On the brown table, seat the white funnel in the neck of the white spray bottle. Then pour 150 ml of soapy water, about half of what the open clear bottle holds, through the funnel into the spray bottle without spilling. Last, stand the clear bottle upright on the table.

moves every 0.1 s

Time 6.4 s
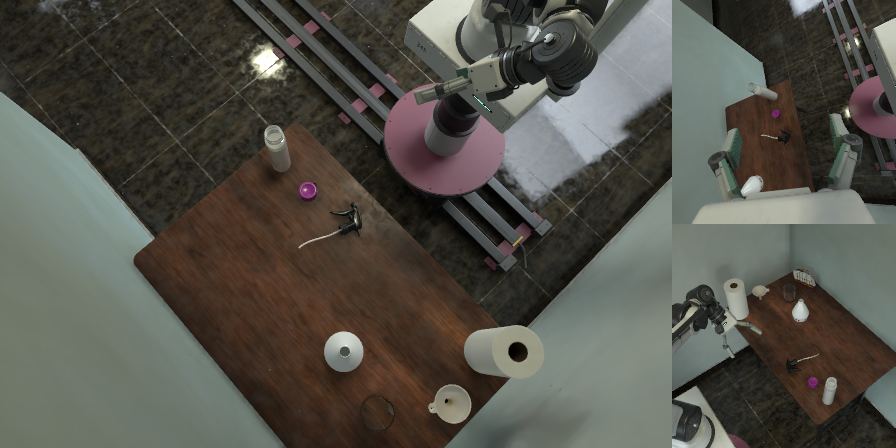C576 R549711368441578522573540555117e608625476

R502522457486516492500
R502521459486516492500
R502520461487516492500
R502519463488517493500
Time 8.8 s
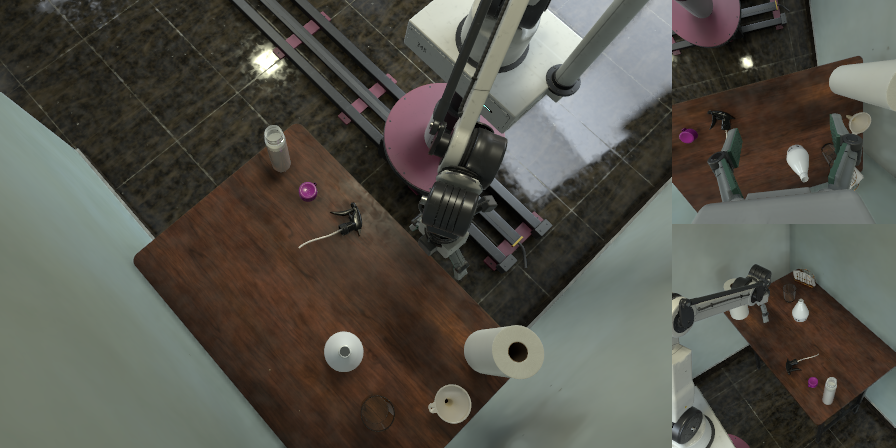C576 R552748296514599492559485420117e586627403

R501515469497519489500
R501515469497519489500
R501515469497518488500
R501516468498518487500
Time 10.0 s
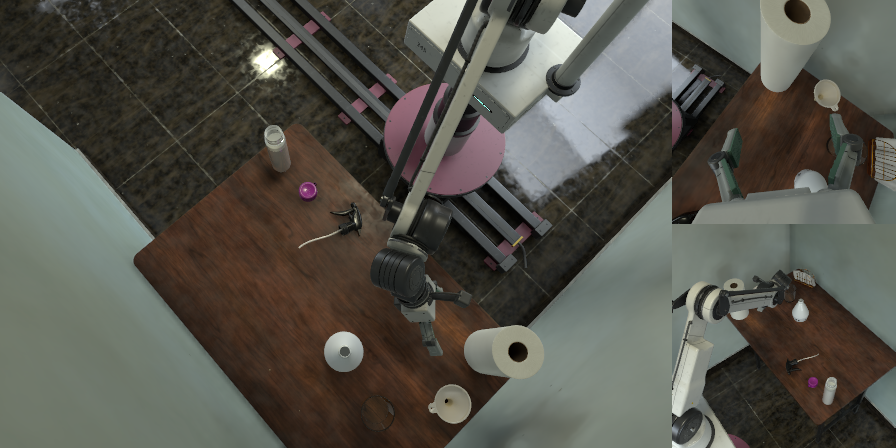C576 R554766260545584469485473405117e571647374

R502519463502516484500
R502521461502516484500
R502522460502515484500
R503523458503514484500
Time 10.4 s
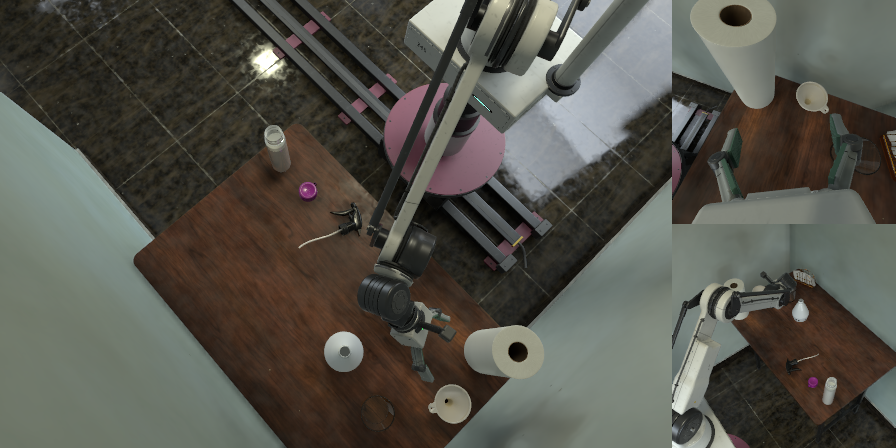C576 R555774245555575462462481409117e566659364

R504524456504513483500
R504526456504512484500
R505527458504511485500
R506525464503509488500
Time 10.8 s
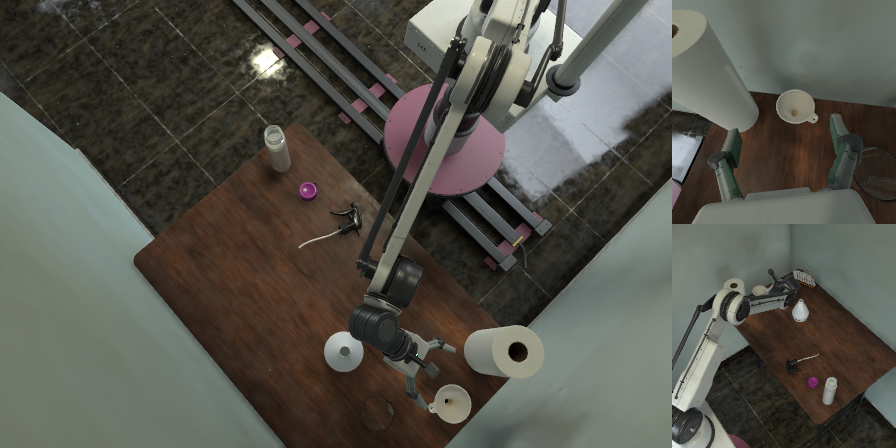C576 R556783230562565457447495415117e561675353

R507523471502506491500
R505517481501503495500
R503509490
R501503497
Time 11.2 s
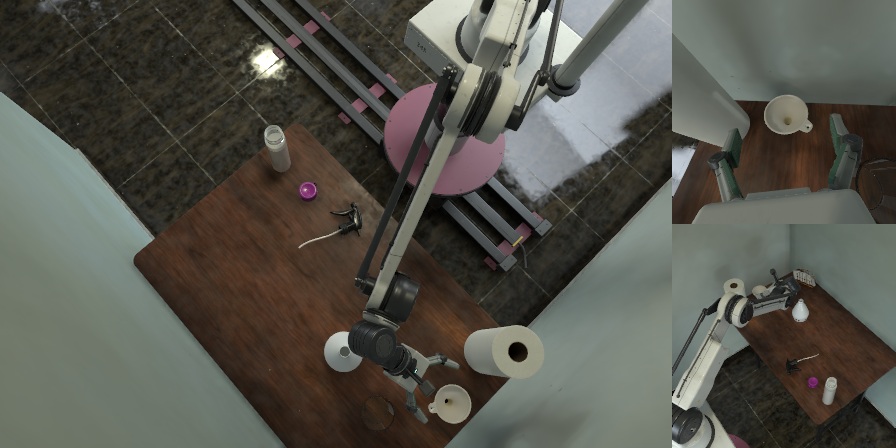C576 R558788223565562456444500417117e560686348

hold
hold
R500501500
R505506497
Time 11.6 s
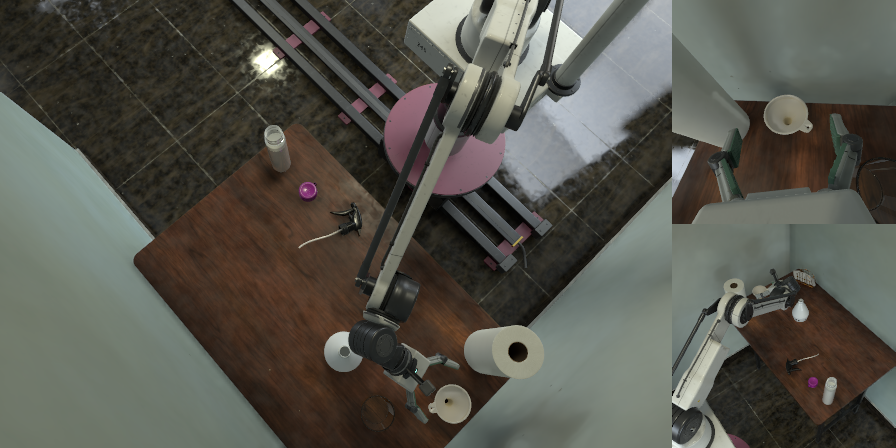C576 R558788223565562456444500417117e561686348

R510513493
R517520488
R520524486500500500484
R522524485
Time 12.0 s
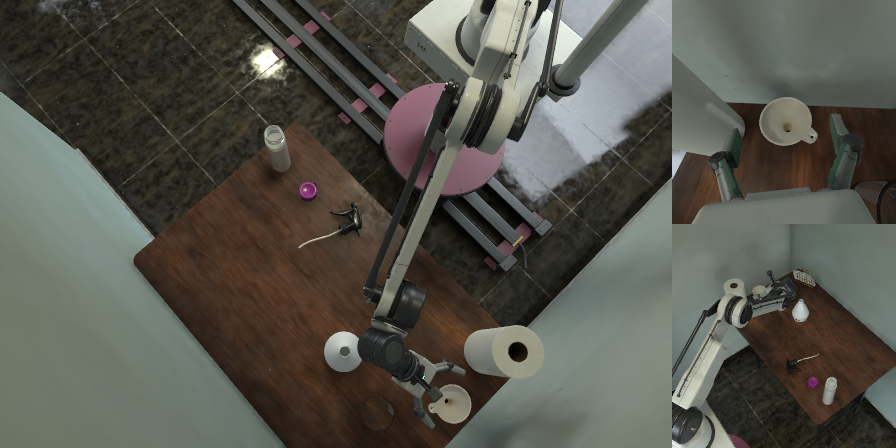C576 R564796219565562456444500417114e562691345

R521521487
R517516489
R513512491
hold
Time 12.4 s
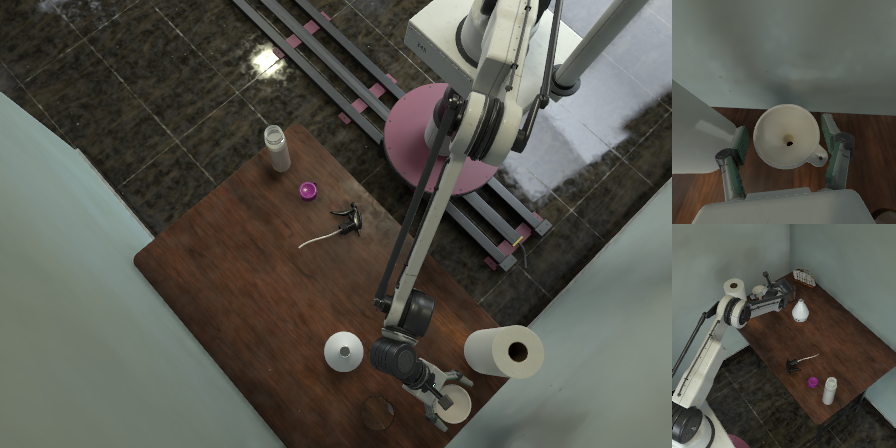C576 R570801215565562456444500417101e565697341

R503503498
hold
R500500500500500500473
hold
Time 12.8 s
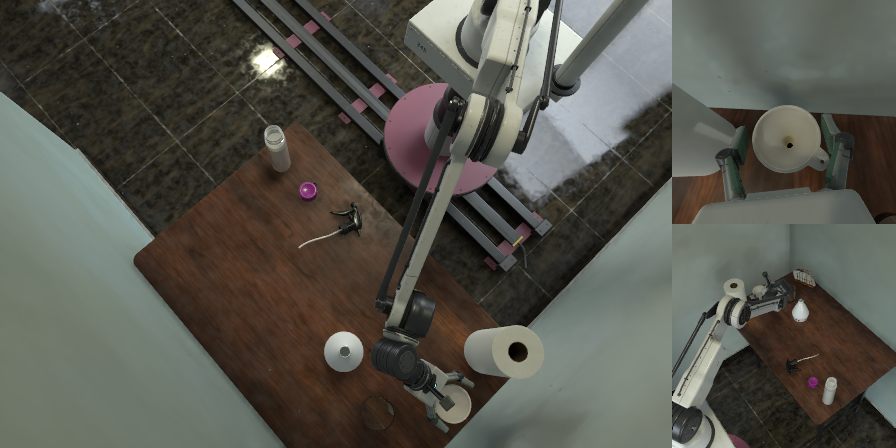C576 R570802215565562456444500417097e566698341

hold
hold
hold
hold
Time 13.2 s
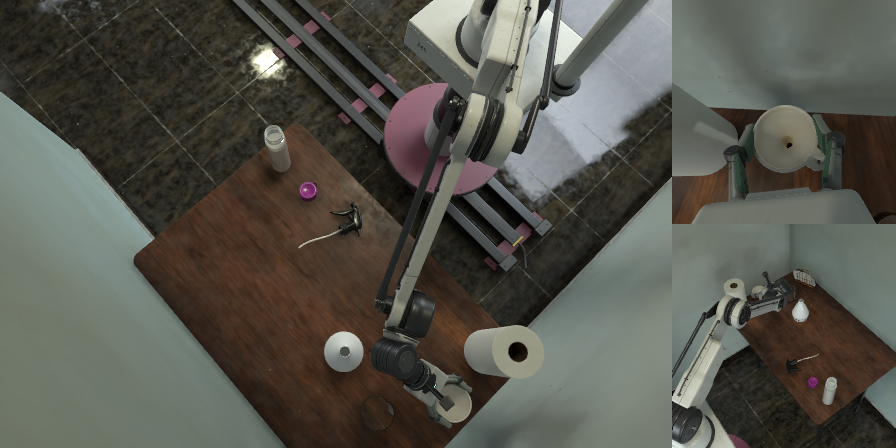C576 R570802215565562456444500417078e566698341

hold
hold
R500489500500500500495
R497476501
R489462505500503500500
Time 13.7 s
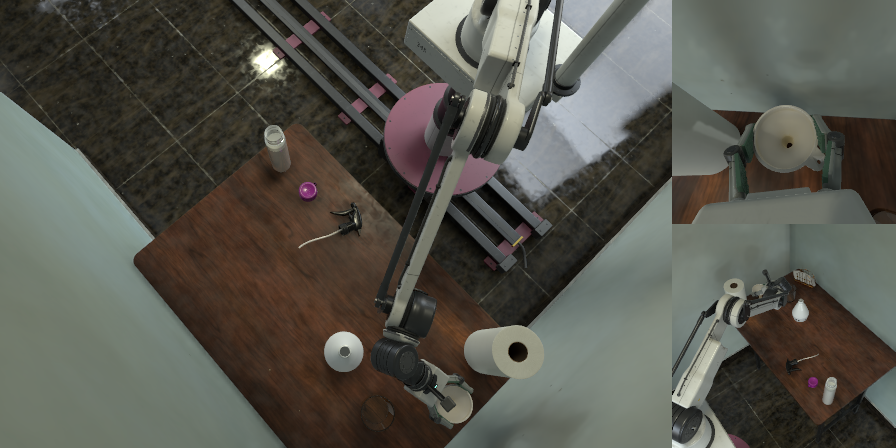C576 R569796215565562456444500417078e566695342

R479455509500505500500
R467455515500508500500
R457460519500509500500
R450467522500511499500
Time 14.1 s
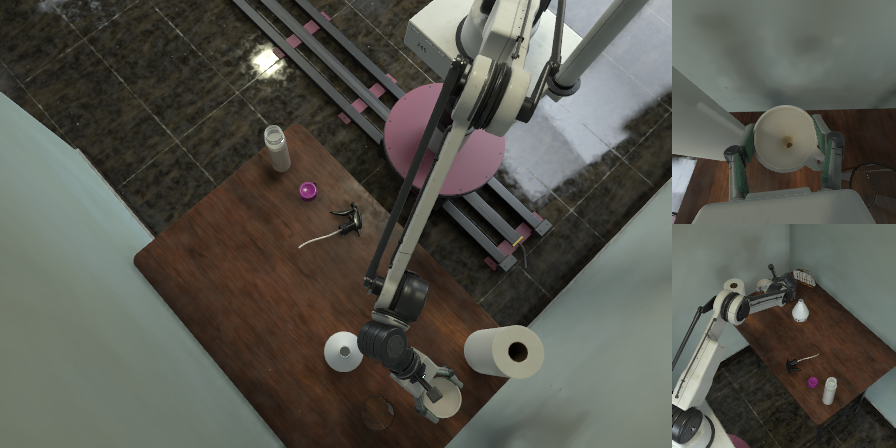C576 R557781221560562450436500423077e563681349

R446471524500511499500
R445474525500512500500
R444474525500512500500
R445475525500512500500
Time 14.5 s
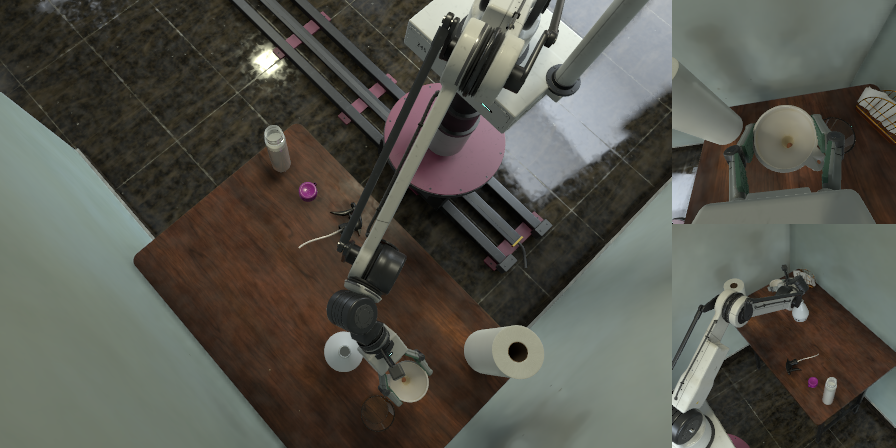C576 R537771230552562441425500434077e557671358

R445475525500511500500
R446476524500510500500
R447477523500509500500
R452481521500507500500
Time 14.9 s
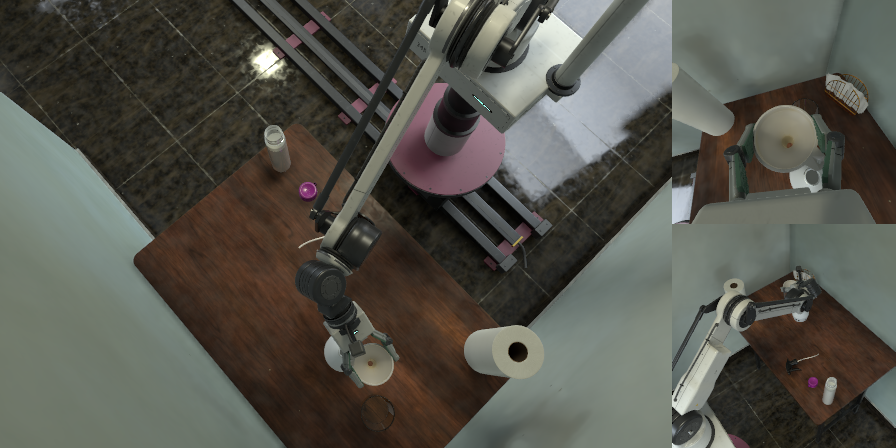C576 R518763238545562436418501443077e552664367

R459487518500505500500
R469496514500503501500
R478503510
R488504506
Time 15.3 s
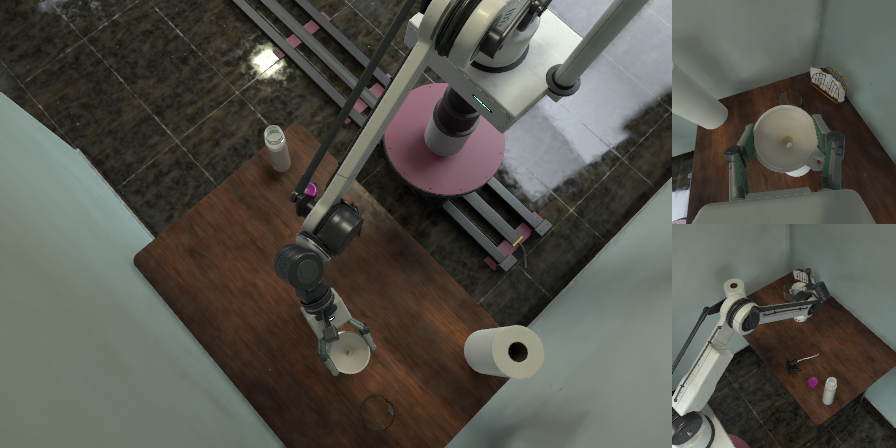C576 R507761243542562434416500446077e548663371

R495503502
hold
hold
R499508500
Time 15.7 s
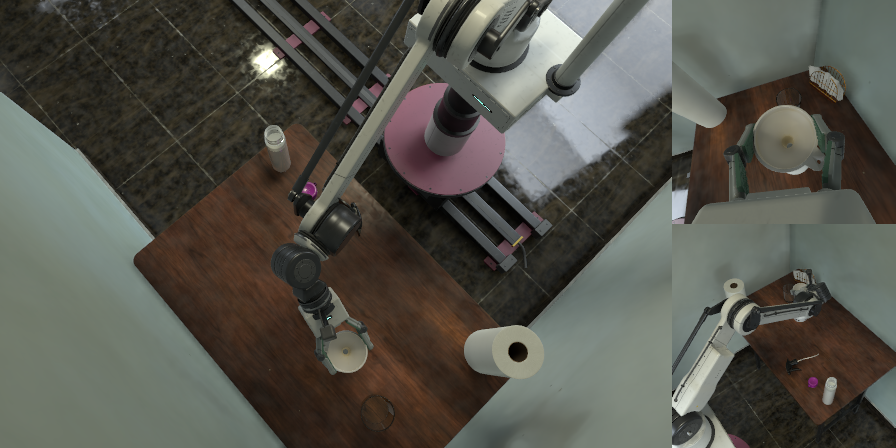C576 R506762244542562434416500446077e547663371

R498515500
R498521499
R499522500
R500520500
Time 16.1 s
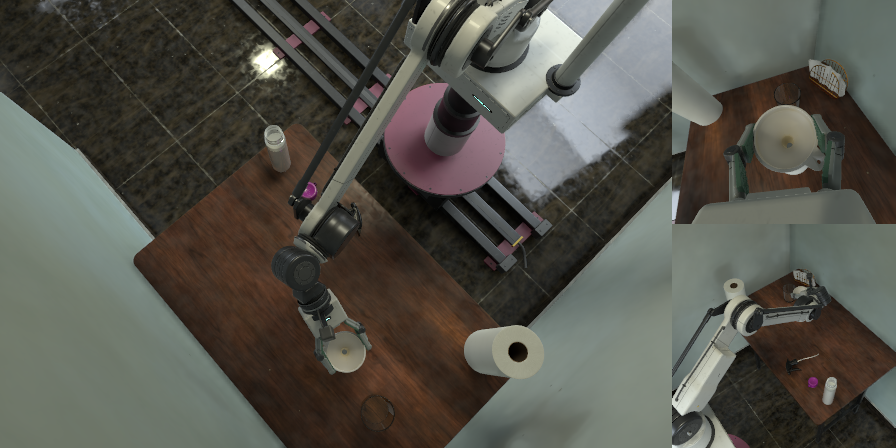C576 R506769244542562434416500446077e546667369

R500517500
R500513500
R500510500
R500506500
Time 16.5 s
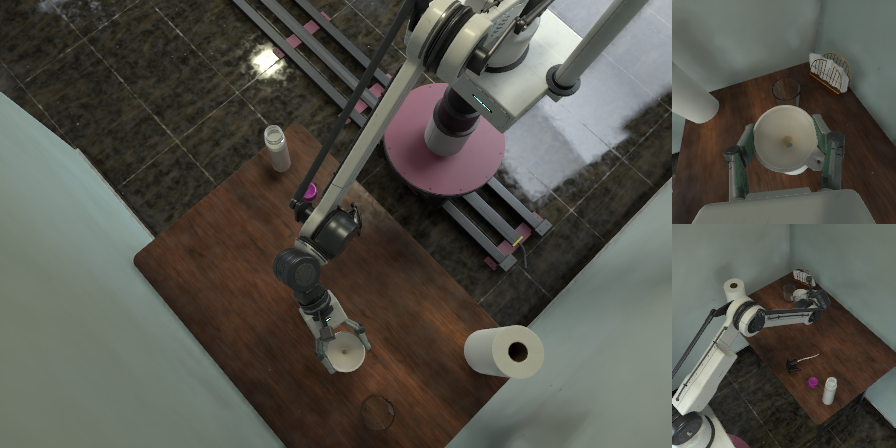C576 R506774244542562434416500446077e544670367

hold
hold
hold
R500500500500500500532
hold
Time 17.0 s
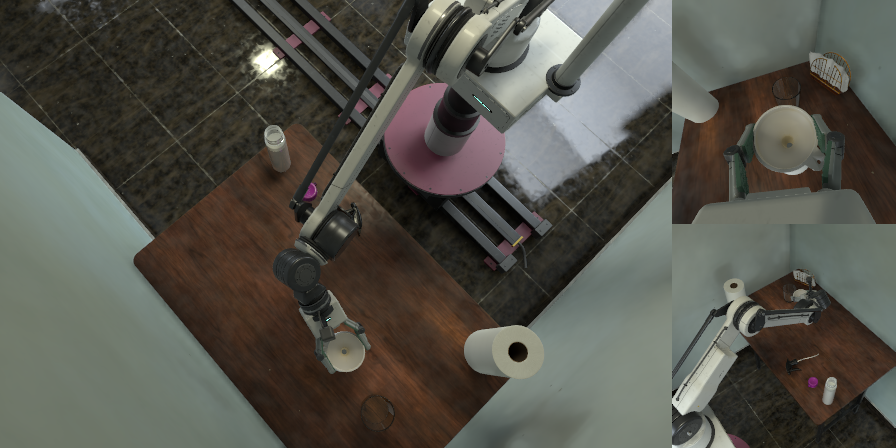C576 R506774244542562434416500446080e544670367

hold
hold
hold
hold
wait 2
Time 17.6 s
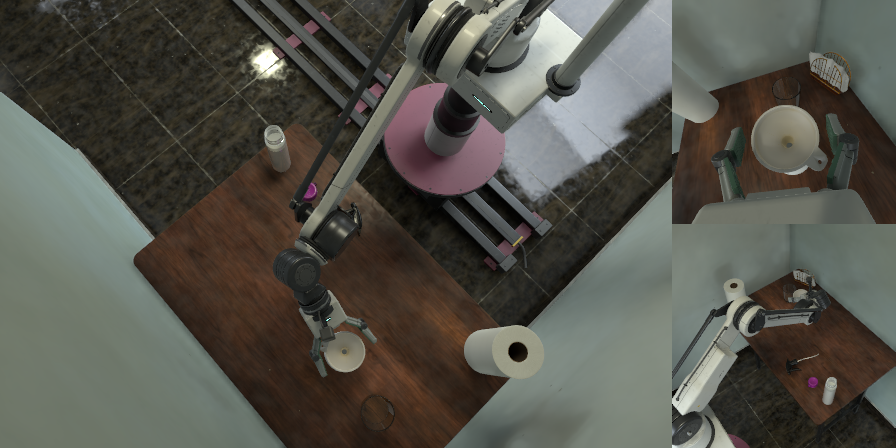C576 R506774244542562434416500446110e544670367

R495493507
R490486516
R482476528500502500500
R476471535500503499484
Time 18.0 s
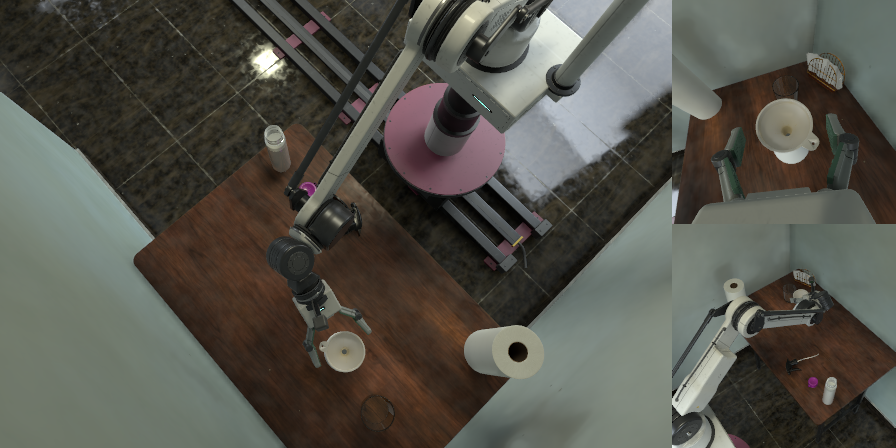C576 R502768250541562433415500447110e544666371

R469471541500505500500
R464475545500506500500
R460480546501508500500
R458485547501509500500
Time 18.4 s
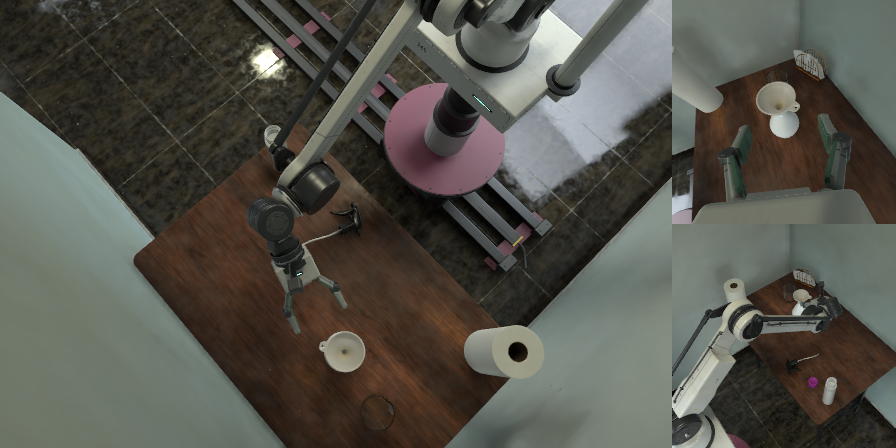C576 R489759266536563431411500455094e543657382

R456488546501510500500
R456490547501510500500
R455491546502511500500
R455491546502512500500
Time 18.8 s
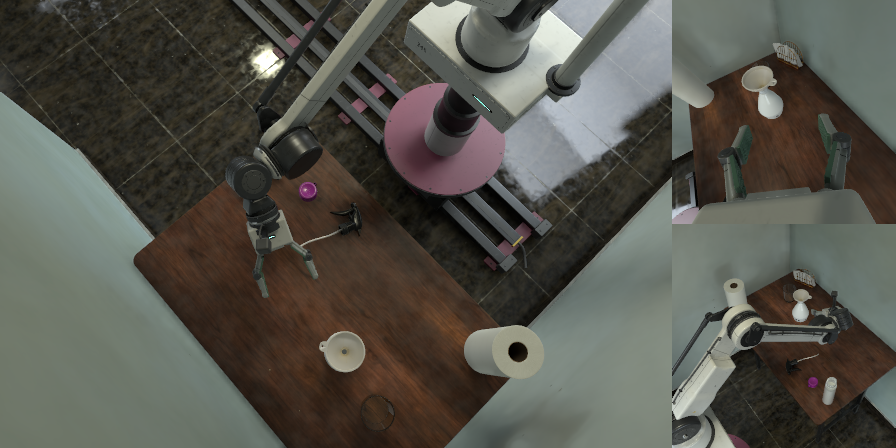C576 R473756283526564427406501467094e540652392

R455491546502512500500
R456491547501512500500
R457492548501512500500
R459494550502513501500
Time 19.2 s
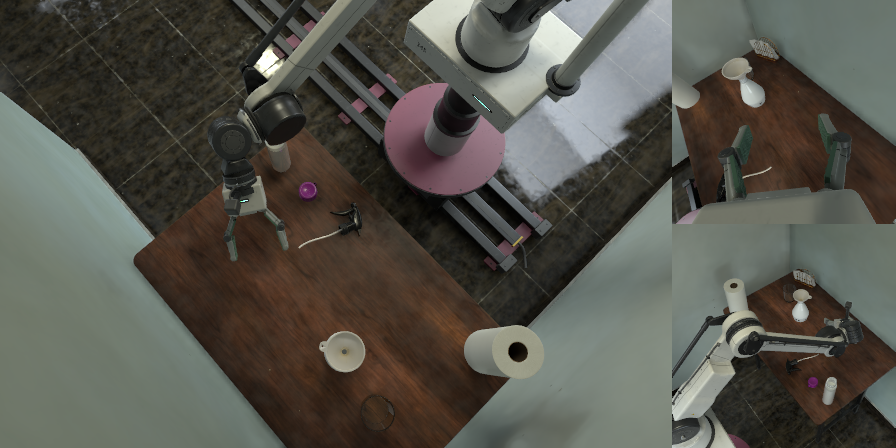C576 R457753300515565425402502481094e538649401

R467498554502513501500
R476504558502513501500
R489511560501513500500
R500517561502513500500
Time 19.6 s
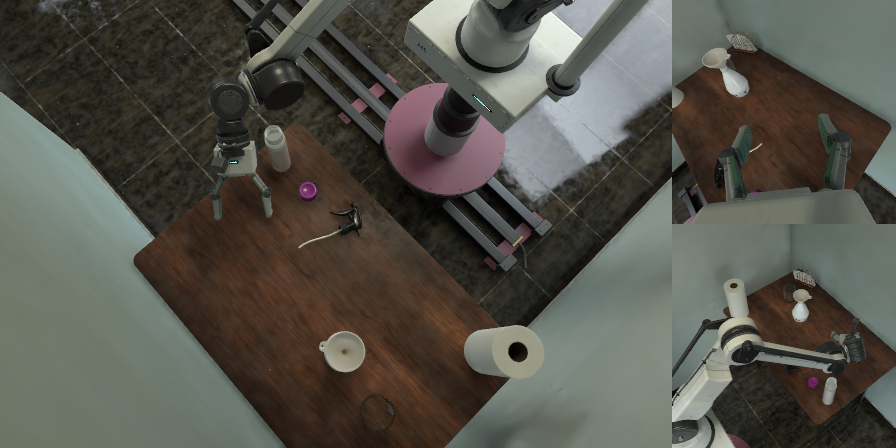C576 R450755321503566425400501498094e539644410

R509521560502513500500
R514522559502512500500
R517523558502512500500
R517524557502512500500
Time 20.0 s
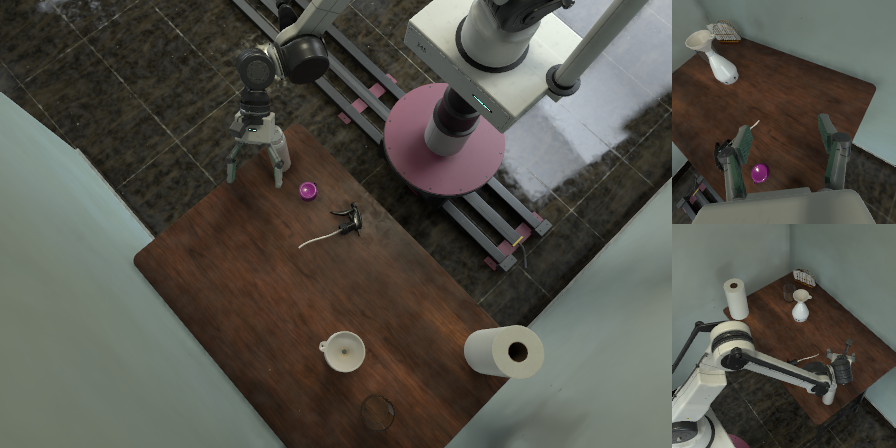C576 R454763342491567426401501513094e542639418

R518524557502511500500
R518524557502510500500
R517524558502510500500
R517523557502509500500
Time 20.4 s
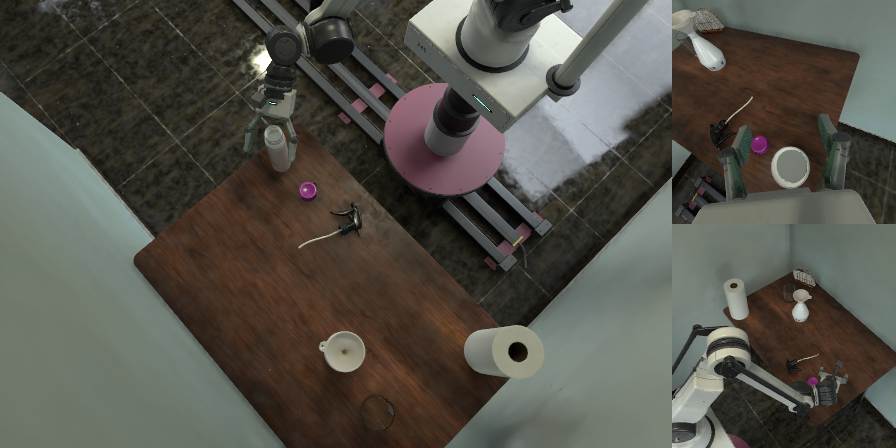C576 R461771363481568429404500527094e543637425

R515522553502508499500
R514520547502507499500
R512517539502505499500
R509513531501504500500
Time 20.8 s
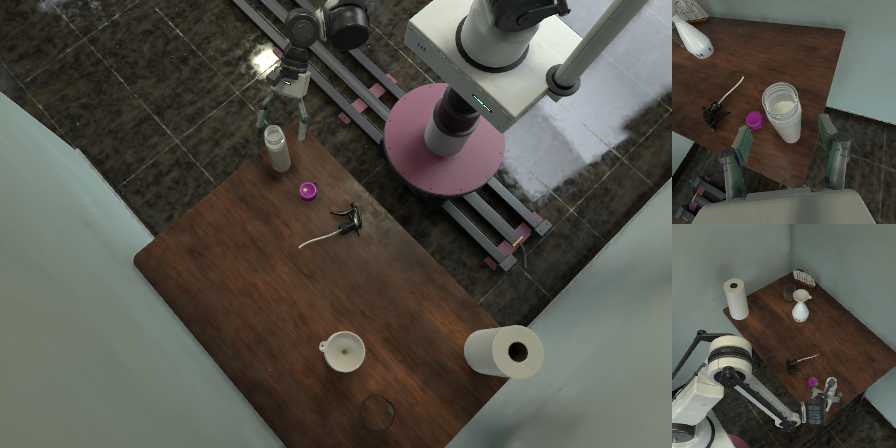C576 R466778380475569432406500534094e541638431

R506508519501502500500
R503504509
hold
R500500500
hold
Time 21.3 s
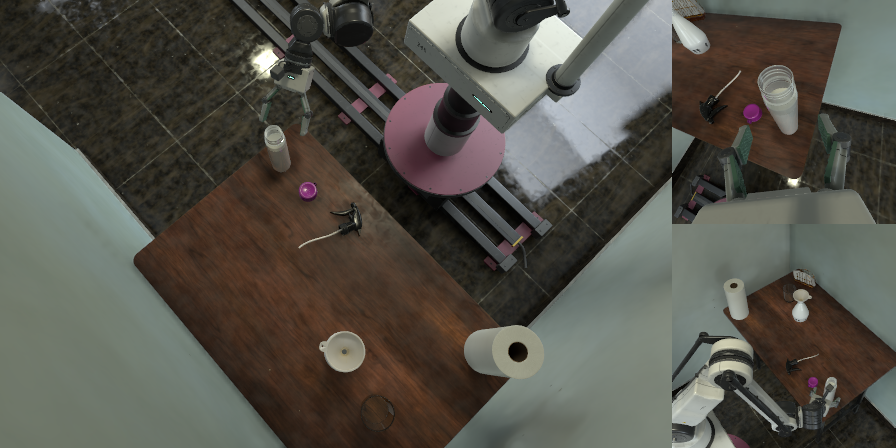C576 R467779383474569433407500536094e540638433

R499501499
R498506494
R496513487
R493520480
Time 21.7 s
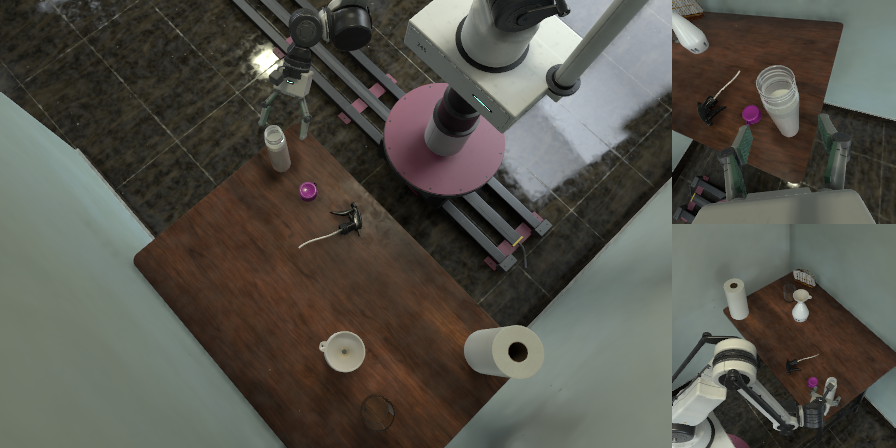C576 R466782380474569433407500536094e538640431

R491524477500500500474
R491524477
R492522479
R494517483
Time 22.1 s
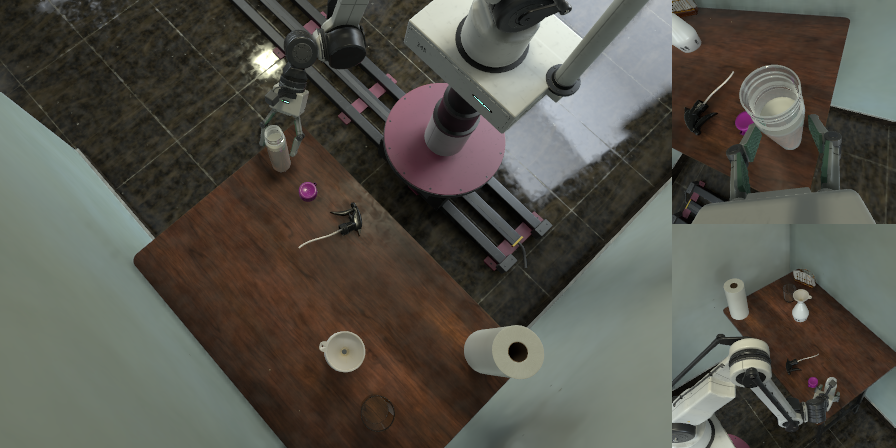C576 R463791372474569433407500536068e530647426

R495513487
R497508492
hold
hold
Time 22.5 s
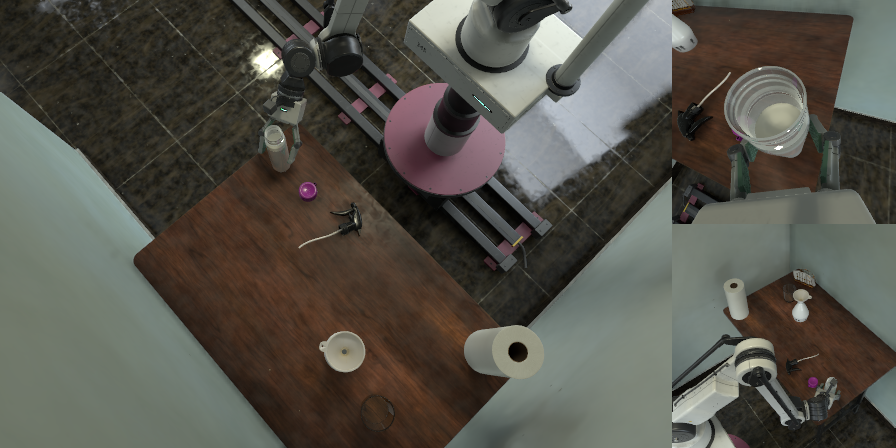C576 R462793370474569433407500536068e527650423

R500500500500500500475
hold
hold
hold
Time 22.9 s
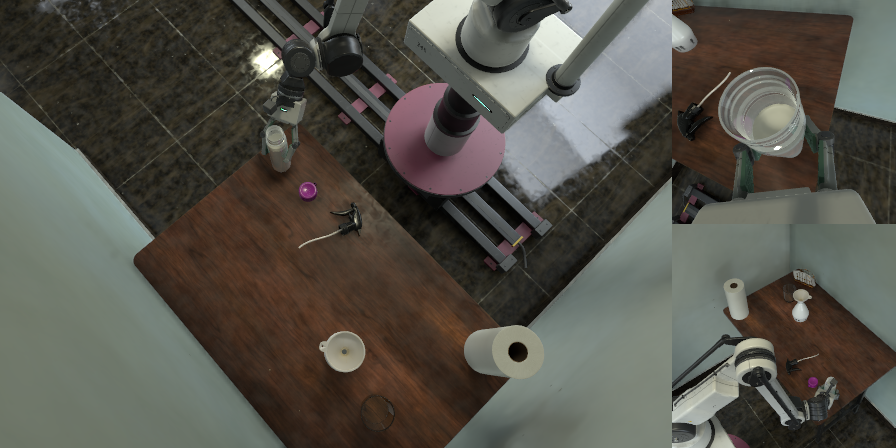C576 R462793370474569433407500536048e527650423

hold
hold
R501500500500500500494
hold
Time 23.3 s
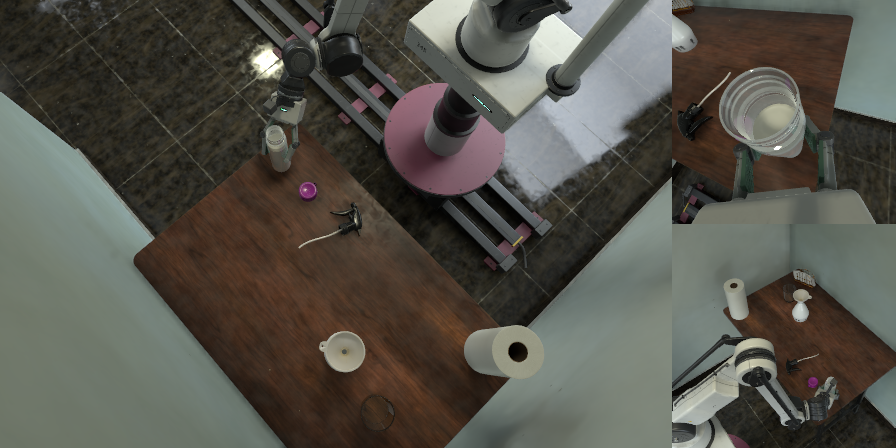C576 R462793370474569433407500536048e527650423

hold
R500500500
hold
hold
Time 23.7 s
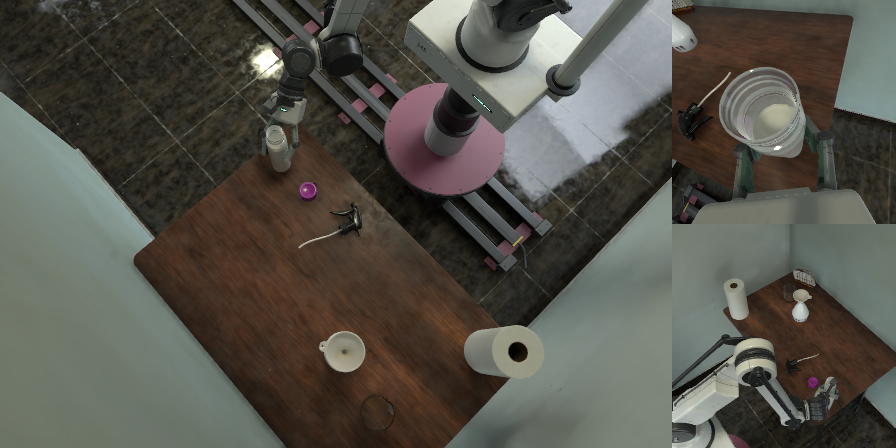C576 R462793370474569433407500536048e527650423

R500490499
R501481496
R502473485502500501500
R504472474504500503500
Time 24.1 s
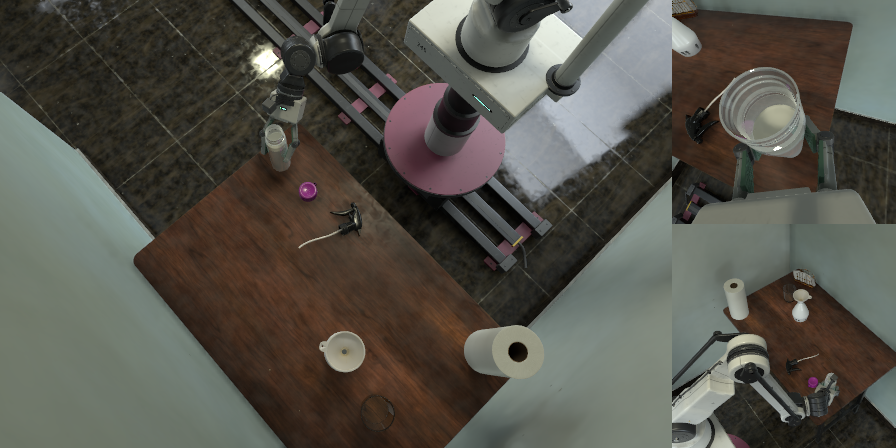C576 R462787367474570434406499535048e531646423

R505477460507500504500
R507483452508500505500
R507489447509501506500
R507492445510500506500
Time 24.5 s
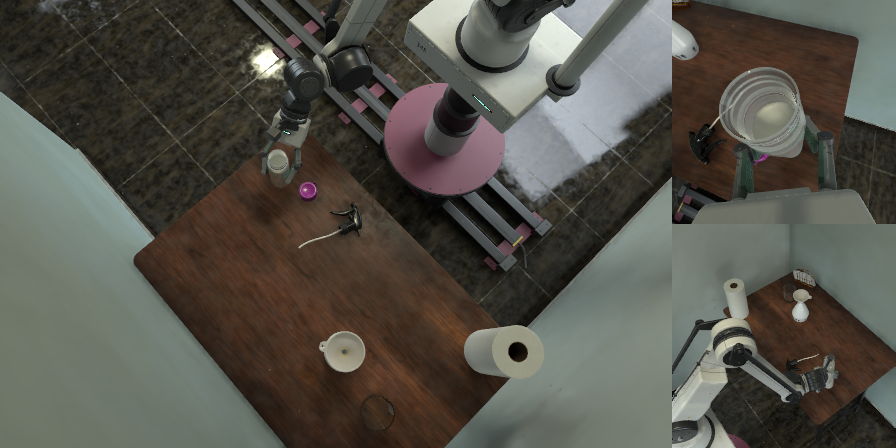C576 R464781349470575442407490535048e542640415

R507492445511500507500
R507493445512500507500
R508493445513500508500
R510493446513500508500
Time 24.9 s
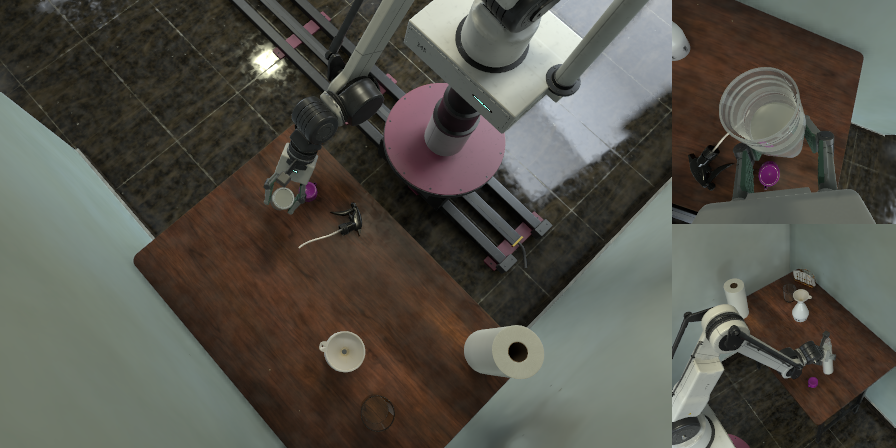C576 R467779330463581454408476532048e550639404

R513493446513500508500
R515493447513500508500
R517493448513500508500
R519493449513500507500
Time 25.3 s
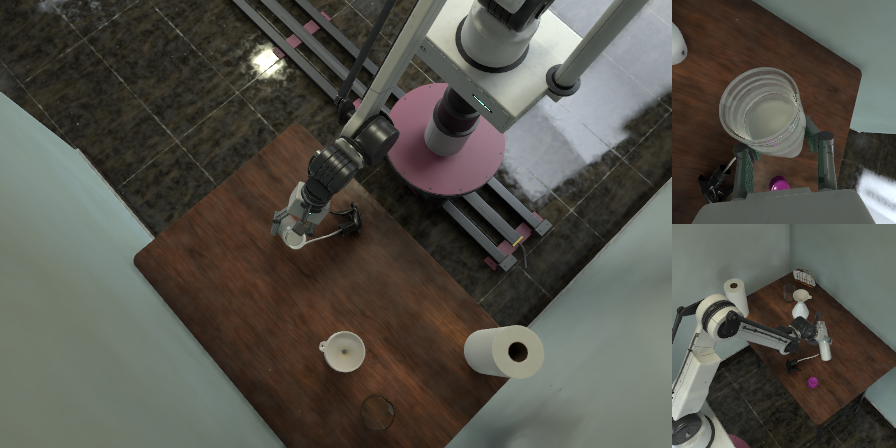C576 R472777311455584468411463527048e556640394

R521493449513500507500
R522494449513500507500
R523494449512500507500
R523493450511500507500
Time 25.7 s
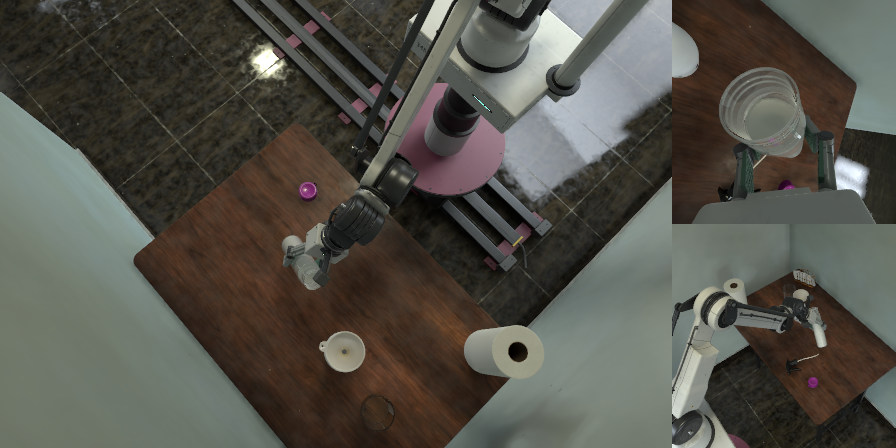C576 R480775292448584482415452520048e562645382

R522494452510500506500
R520495456509500506500
R518497461508500504500
R516497467506499504500
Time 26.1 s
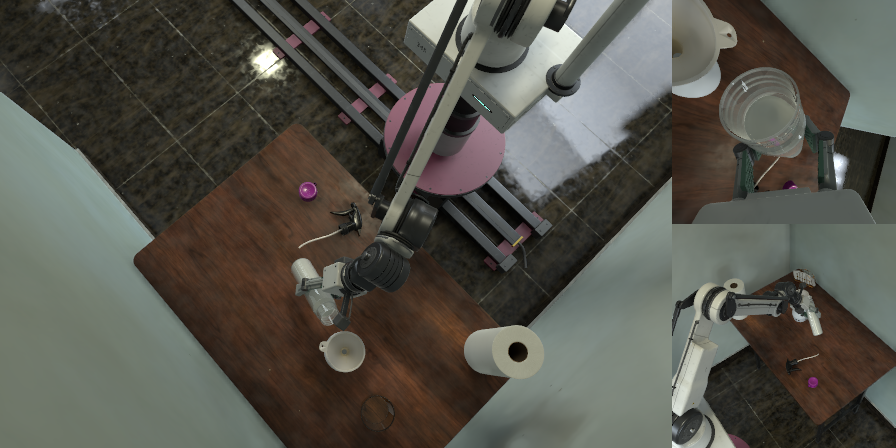C576 R487774276443582491418444514048e566651372

R513499473504499503500
R511500479503499502500
R506500488502500501500
hold
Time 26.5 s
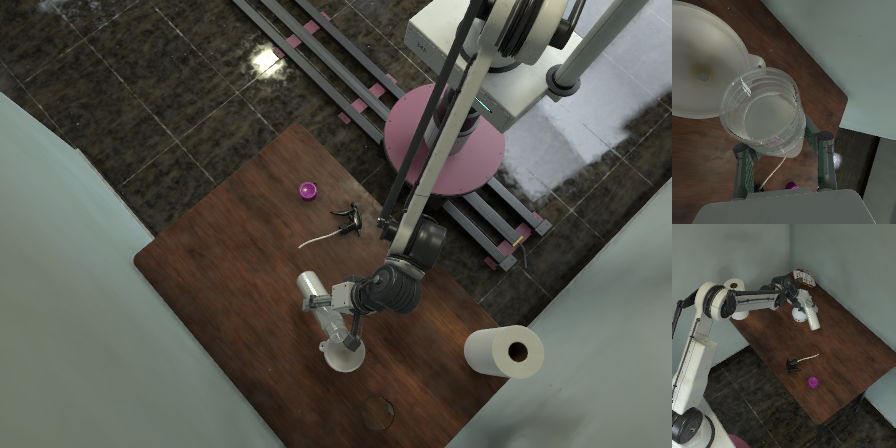C576 R490774269441580494420442512048e568655366

R501499499
hold
hold
R500499501502500501500
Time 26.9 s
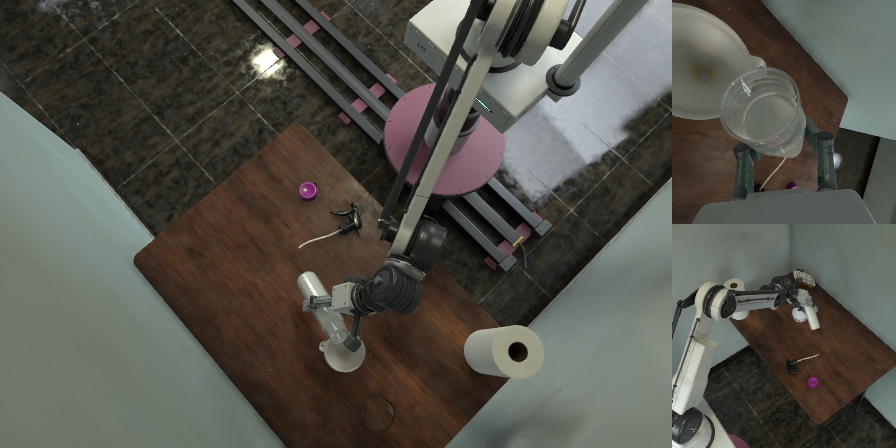C576 R490774269441580494420442512048e568655366

R499498503505500503500
R499497503508500504500
R498496504510500505500
R498496504511500506500
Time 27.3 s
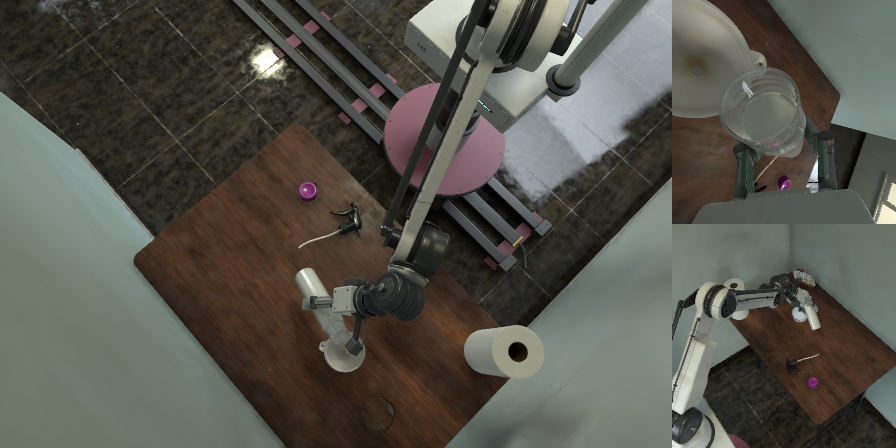C576 R489773271437578502422437506048e569657365

R498495504511500506500
R499494504511500507500
R499494503511500507500
R499494503512500507500
